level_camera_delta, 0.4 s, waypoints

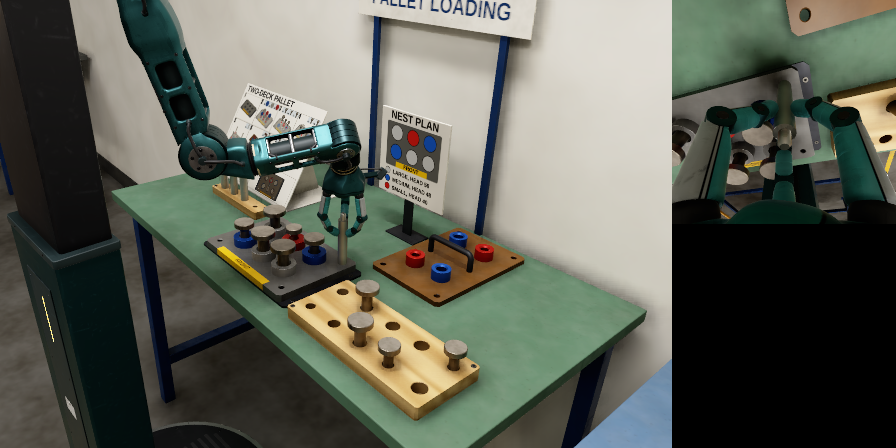R 23 582 1146, 0 100 0, -10 0 -99, 16, tips 0 -16 151, 15 9 152, -14 8 151. Base. Camera 1511, 1 45 90, 100 -1 0

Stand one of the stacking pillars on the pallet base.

R500490500500500500506t500496500i503502500m497502500 B500500500
